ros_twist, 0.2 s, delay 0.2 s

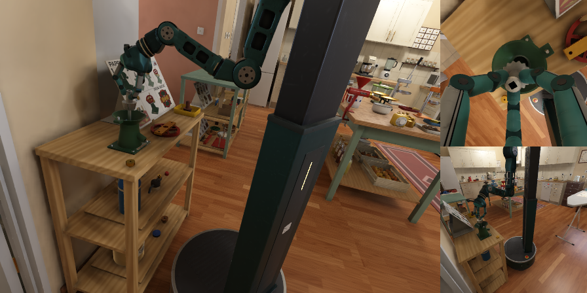R 383 295 202, 25 12 -96, -50 -84 -24, 16, tips 0 -16 151, 15 8 151, -14 8 151. Base. Camera -400 632 438, 62 -66 -43, -67 -73 15

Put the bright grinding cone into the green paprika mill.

twist: {linear: {x: 0.002, y: 0.000, z: -0.024}, angular: {x: 0.00, y: 0.00, z: 0.00}}
gripper: {position: 0.002}
thumb: {thumb_x: 0.000, thumb_y: 0.000, thumb_z: 0.000}
index: {index_x: 0.000, index_y: 0.000, index_z: 0.000}
middle: {middle_x: 0.000, middle_y: 0.000, middle_z: 0.000}
cmd_vel: {linear: {x: 0.000, y: 0.000}, angular: {z: 0.00}}
